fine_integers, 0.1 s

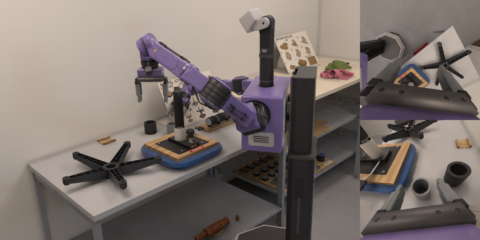R 630 -350 807, 21 80 -56, 97 -25 0, 83. L 440 344 1134, 0 0 -100, 98 17 0, 94. Base. Camera -206 1754 1600, 33 -88 -34, -94 -34 -6
63044,-35042,80661,-18682,-14399,-9933,8309,43960,34414,113361,20196,24047,44,9400,0,0,0

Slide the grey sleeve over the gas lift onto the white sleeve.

63204,-33937,78244,-18680,-14398,-9924,8309,43964,34400,113363,20195,24046,43,9400,-1,0,1
